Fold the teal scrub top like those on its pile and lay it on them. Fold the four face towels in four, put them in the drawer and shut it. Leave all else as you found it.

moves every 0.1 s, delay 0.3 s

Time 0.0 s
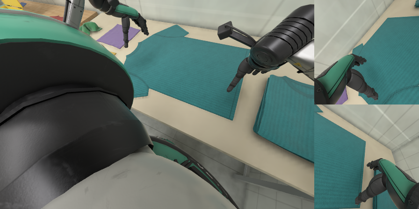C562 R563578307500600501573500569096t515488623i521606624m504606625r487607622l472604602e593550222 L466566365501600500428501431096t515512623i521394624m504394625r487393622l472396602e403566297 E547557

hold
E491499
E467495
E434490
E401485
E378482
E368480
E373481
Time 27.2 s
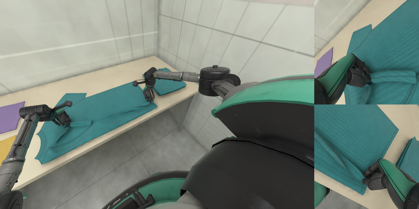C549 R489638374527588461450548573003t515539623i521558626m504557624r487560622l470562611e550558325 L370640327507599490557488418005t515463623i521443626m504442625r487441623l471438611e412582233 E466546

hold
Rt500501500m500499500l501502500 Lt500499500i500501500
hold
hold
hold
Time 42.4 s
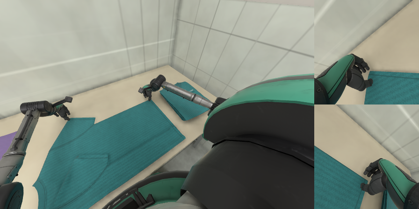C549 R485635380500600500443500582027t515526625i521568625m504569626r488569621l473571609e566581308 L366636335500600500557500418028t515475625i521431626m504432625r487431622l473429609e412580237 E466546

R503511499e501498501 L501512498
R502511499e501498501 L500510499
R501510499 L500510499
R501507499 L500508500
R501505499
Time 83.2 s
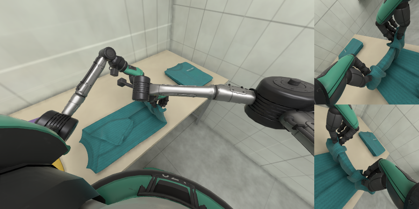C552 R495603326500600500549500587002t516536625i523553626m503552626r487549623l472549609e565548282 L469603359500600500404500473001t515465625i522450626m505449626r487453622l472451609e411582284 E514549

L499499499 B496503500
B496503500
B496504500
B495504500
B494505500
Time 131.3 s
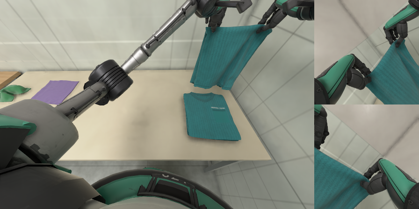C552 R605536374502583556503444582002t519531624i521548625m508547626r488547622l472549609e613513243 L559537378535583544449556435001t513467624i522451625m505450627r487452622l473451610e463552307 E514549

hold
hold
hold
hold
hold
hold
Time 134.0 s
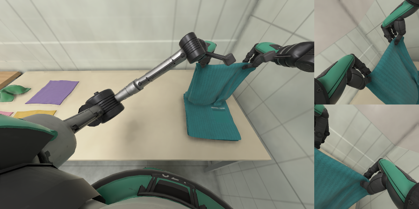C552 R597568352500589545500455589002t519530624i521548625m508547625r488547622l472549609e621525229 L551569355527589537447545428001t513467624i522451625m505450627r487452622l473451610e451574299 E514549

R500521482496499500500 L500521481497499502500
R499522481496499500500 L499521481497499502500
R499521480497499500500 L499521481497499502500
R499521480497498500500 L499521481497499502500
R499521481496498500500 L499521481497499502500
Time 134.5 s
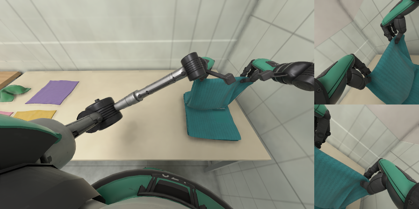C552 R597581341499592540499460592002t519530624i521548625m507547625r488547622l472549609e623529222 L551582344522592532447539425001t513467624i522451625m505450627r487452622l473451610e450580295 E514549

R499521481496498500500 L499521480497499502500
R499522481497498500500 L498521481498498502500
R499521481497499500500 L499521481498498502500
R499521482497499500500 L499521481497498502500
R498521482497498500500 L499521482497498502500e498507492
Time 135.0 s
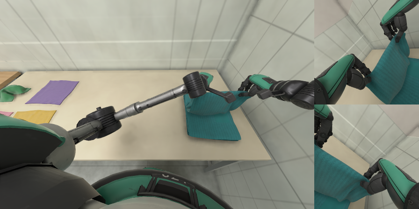C552 R596592332499594535496465594002t519530624i521548625m507547625r488547622l472549609e624532215 L550593335519594529448534422001t513467624i522451625m505450627r487452622l473451610e449586290 E514549

R498521482496497500500 L499521482497498501500e498507493
R499520483496497500500 L498520483497498501500
R499520483497497500500 L498520483497498502500
R499520483497497500500 L499519483498497502500
R498520483497497500500 L500519483498497502500
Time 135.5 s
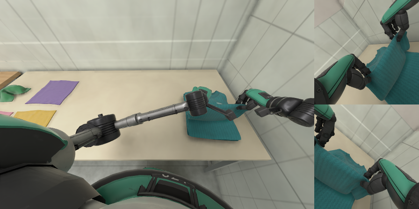C552 R595604321497596528492472596002t519530624i521548625m507546625r488547622l472549609e624535210 L549605324515596524450528418001t513467624i522452625m505450627r487452622l473451610e448590285 E514549

R499518483497498500500 L499518484497497501500
R499517484497498500500 L499517484497498501500
R498516484497497499500 L499516484498498501500
R498516484 L499516484498498502500
R499515485498498500500 L499514485498498502500
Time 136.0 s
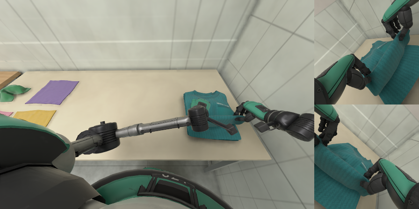C552 R595614312497597523487477596002t519530624i521548625m507546625r488547622l472549609e624537206 L549615314511597520454523415001t513467624i522452625m505450627r487452622l473451610e449594280 E514549

R499513485497498500500 L499513485497498501500
R499512485497498500500 L499512485498498501500
R499511485498498500500 L498512485498498501500
R499511485498498499500 L499510485498498501500e500502495
R499510485497499499500 L499509486498499501500
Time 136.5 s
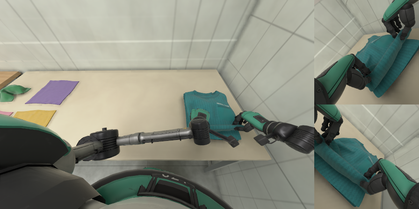C552 R594621304497598519484481597002t519530624i521548625m507546625r488547622l472549609e623538202 L549622307508598517456519412001t513467624i522452625m505450627r487452622l473451610e449597275 E514549

R499509486497499500500 L499508487498499501500
R499508488498499500500 L499508487498499501500
R499505493499499500500 L500505492
R499502497
hold
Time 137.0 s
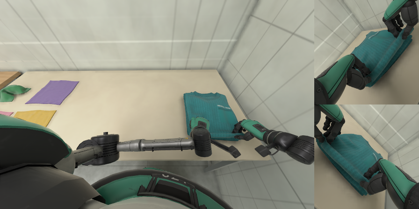C552 R594627296497599515481485597002t519530624i521548625m507546625r488547622l472549609e623538199 L548628299506599514458515410001t513467624i522452625m505450626r487452622l473451610e450599271 E514549

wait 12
Rt500535485 Lt506465485
Rt499531488i498485493m497494496r499503500l500502501 Lt505470488i497515493m500509495r500498500l499498500
Rt497515496i500502500m497505500r499511501l498511501 Lt504487496i499499499m499495499r500493500l499492501
Rt496496500i500516501m499524503r499520501l500521500 Lt502506500i499483501m500484499r500483500l499480501
Rt495490500i500519500m500519500r500521500 Lt502512501i499482500m500482500r500482500l500479500
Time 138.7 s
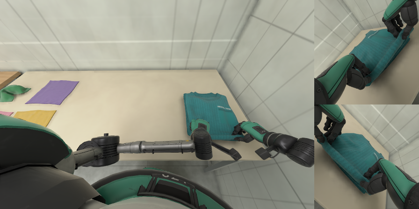C552 R594627296497599515481485597002t519531624i521549625m506546625r488547622l472550609e623538198 L548628299506599514458515410001t513467624i522452625m504450627r487451622l472450610e450599271 E514549

Rt496487500i499518499m500515498 Lt501515501i499480499m501485499l501486499
Rt498492500m500510498r501507499l501507499 Lt500508500i499489499m500491499r500491499
Rt500498500i499504499m500505500 Lt500502500i500496500l501497499
Lm500499500
Ri500499500
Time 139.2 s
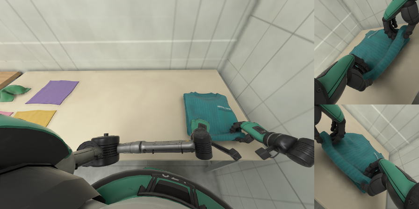C552 R594627296497599515481485597035t514521624i521572625m504570625r487572622l472572609e623538198 L548628299506599514458515410035t515479624i521428625m504429625r487431622l472427610e450599271 E514549

hold
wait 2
R500499497 L499499497
R499497492 L498497492
R499496488 L498496488
R499496486 L498496485
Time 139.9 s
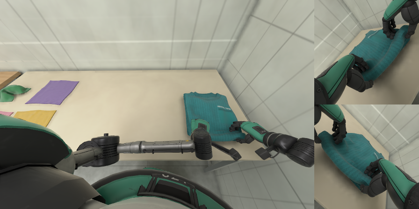C552 R594627295497599515481485597036t515522624i521572625m504572625r488573621l472575609e623538198 L548628298506599514458515410035t515478625i521428625m504428625r487428621l473425609e450599271 E514549

R498494486 L498494486
R498491488 L497491488
R497487490e496494486 L496488490
R496484493 L495484492e501499502
R495482495 L494482495
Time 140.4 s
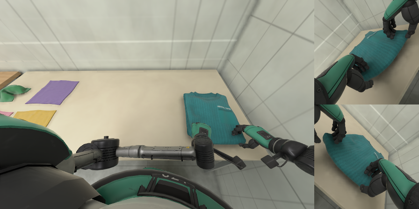C552 R593624288497599515481485597036t515522624i521572625m504572625r488573621l472575609e620537189 L547625291506599514458515410035t515478625i521428625m504428625r487428621l473425609e450600269 E514549

R494483498 L492484497
R492483501 L491482500
R491485503 L490484502
R491485504 L490485502
R491486503 L491486502
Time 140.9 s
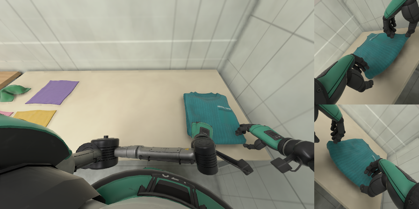C552 R590615286497599515481485597036t515522624i521572625m504572625r488573621l472575609e618536183 L543616289506599514458515410035t515478625i521428625m504428625r487428621l473425609e449600270 E514549

R492488503 L492488502
R493489503 L492490501
R495492502 L495493501
L498496501
hold
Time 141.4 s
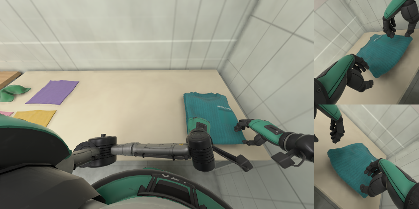C552 R586608288497599515481485597036t515522624i521572625m504572625r488573621l472575609e618535183 L538609290506599514458515410035t515478625i521428625m504428625r487428621l473425609e447600271 E514549

R500500500
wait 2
B499503501
B498507501
B496510502
B495513502
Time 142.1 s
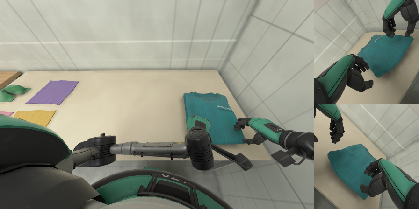C552 R585607288497599515481485597036t515522624i521572625m504572625r488573621l472575609e618535183 L538608290506599514458515410035t515478625i521428625m504428625r487428621l473425609e446599271 E514549

B494517503
B493520503
L499500500 B491522504
B490525505
B489529505
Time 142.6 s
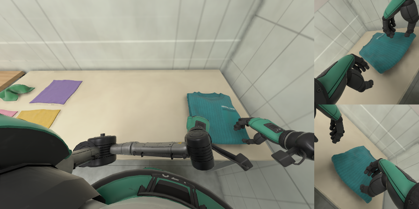C552 R585607288497599515481485597036t515522624i521572625m504572625r488573621l472575609e618535183 L538608290506599514458515410035t515478625i521428625m504428625r487428621l473425609e447599271 E514549

B488532505
B487534506
B487536507
B486539507
B484542507
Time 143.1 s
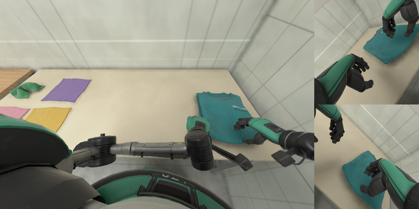C552 R585607288497599515481485597036t515522624i521572625m504572625r488573621l472575609e616535183 L538608290506599514458515410035t515478625i521428625m504428625r487428621l473425609e444599271 E514549

B483544507
B483545508
B482547509
B481549509
B481551509
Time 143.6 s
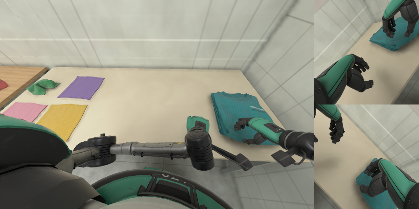C552 R585607288497599515481485597036t515522624i521572625m504572625r488573621l472575609e616535183 L538608290506599514458515410035t515478625i521428625m504428625r487428621l473425609e444599270 E514549

B481552509
B480553509
B480554509
B479554509
B479555510
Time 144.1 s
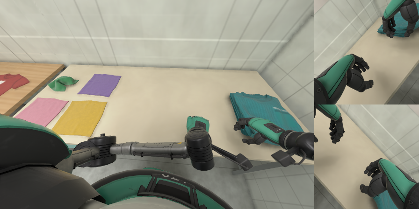C552 R585607288497599515481485597036t515522624i521572625m504572625r488573621l472575609e618535183 L538608290506599514458515410035t515478625i521428625m504428625r487428621l473425609e447599271 E514549

B479555510
B479555510
B479555510
B479556510
B479555509
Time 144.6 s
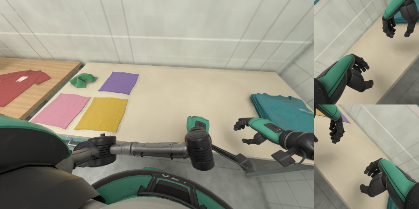C552 R585607288497599515481485597036t515522624i521572625m504572625r488573621l472575609e615535183 L538608290506599514458515410035t515478625i521428625m504428625r487428621l473425609e443599270 E514549

B480554509
B480553509
B480552509
B481551509
B482549509
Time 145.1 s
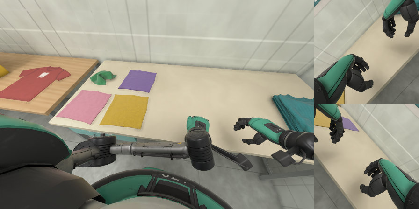C552 R585607288497599515481485597036t515522624i521572625m504572625r488573621l472575609e616535183 L538608290506599514458515410035t515478625i521428625m504428625r487428621l473425609e444599271 E514549

B482547509
B482546508
B483544507
B484542507
B485540507
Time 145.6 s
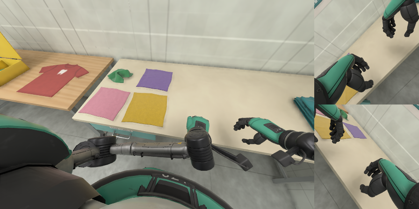C552 R585607288497599515481485597036t515522624i521572625m504572625r488573621l472575609e616535183 L538608290506599514458515410035t515478625i521428625m504428625r487428621l473425609e444599270 E514549

B486537507
B487534506
B488532506
B489530505
B490527505
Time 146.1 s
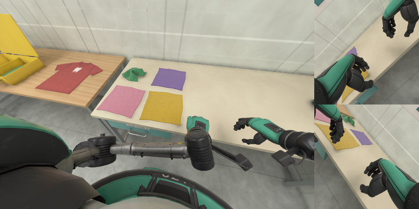C552 R585607288497599515481485597036t515522624i521572625m504572625r488573621l472575609e617535183 L538608290506599514458515410035t515478625i521428625m504428625r487428621l473425609e445599271 E514549

B492523504
B493520503
B494517503
B494514503
B496511502
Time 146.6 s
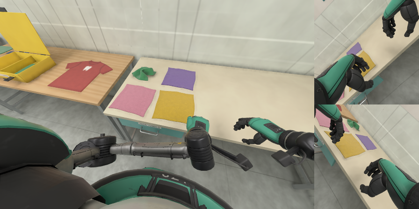C552 R585607288497599515481485597036t515522624i521572625m504572625r488573621l472575609e618535183 L538608290506599514458515410035t515478625i521428625m504428625r487428621l473425609e446599271 E514549

B497508501
hold
hold
hold
hold
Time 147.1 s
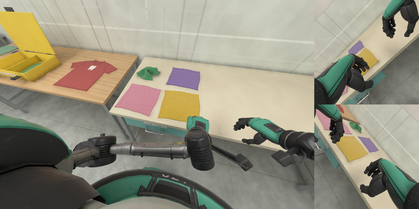C552 R585607288497599515481485597036t515522624i521572625m504572625r488573621l472575609e619535183 L538608290506599514458515410035t515478625i521428625m504428625r487428621l473425609e447599271 E514549

hold
hold
L496499512t500505500i500495500m500495500r500495500l500495500
L493499524499500501500r500494500
L490499531498501501500m500496500l500496500
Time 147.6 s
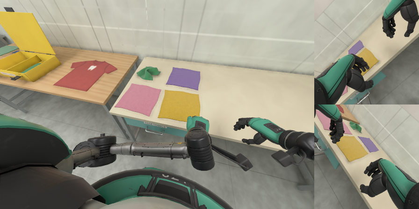C552 R585607288497599515481485597036t515522624i521572625m504572625r488573621l472575609e619535183 L538608290506599514458515410035t515478625i521428625m504428625r487428621l473425609e447599271 E514549

L488499535498501501500
L487498538498501501500
L487498541498501501500
L486498544498501501500e486490515
L485498545498501501500e487488516
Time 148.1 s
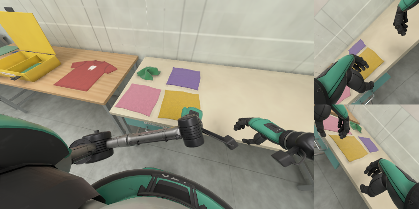C552 R585607288497599515481485597036t515522624i521572625m504572625r488573621l472575609e618535183 L532608307504599511457512410045t515483625i521423625m504423625r487422621l473420609e441597276 E514549

L485497547498501501500
L485497548498500501500
L485498547498500501500
L485498546498501500500
L485498544498501500500
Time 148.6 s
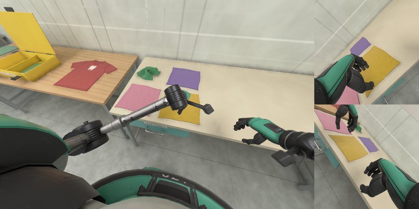C552 R585607288497599515481485597036t515522624i521572625m504572625r488573621l472575609e618535183 L525607329503600506455507411045t515483625i521423625m504423625r487422621l473420609e436591284 E514549

L486498542499501501500
L487498539499501501500
L488498536499500501500
L490498532499500500500
L492498527499500500500
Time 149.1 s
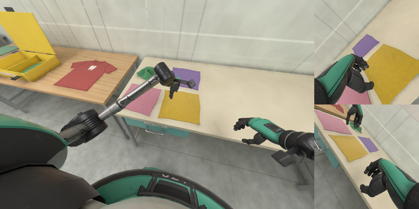C552 R585607288497599515481485597036t515522624i521572625m504572625r488573621l472575609e618535183 L517606355501600502454502411045t515483625i521423625m504423625r487422621l473420609e435585291 E514549

L495499516
L498499505500500500500
hold
hold
hold
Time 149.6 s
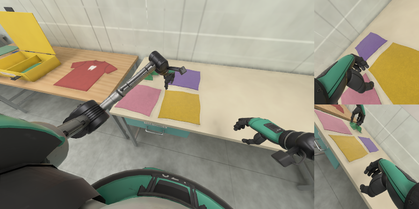C552 R585607288497599515481485597036t515522624i521572625m504572625r488573621l472575609e618535183 L513606366500600500453500411045t515483625i521423625m504423625r487422621l473420609e437581294 E514549

R499499501500501501500
R495498503500502505500
R490496506500503510500
R486494509499506515500
R481491512498508520500
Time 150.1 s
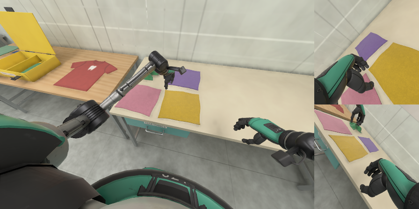C552 R584607289494599515482484597036t515522624i521572625m504572625r488573621l472575609e619536184 L513605366500600500454500411045t515483625i521423625m504423625r487422621l473420609e437581294 E514549

R477486516498510525500
R473482520497513530500e507498519
R470477524496515535500
R469472527494516540500
R470467532492517546500
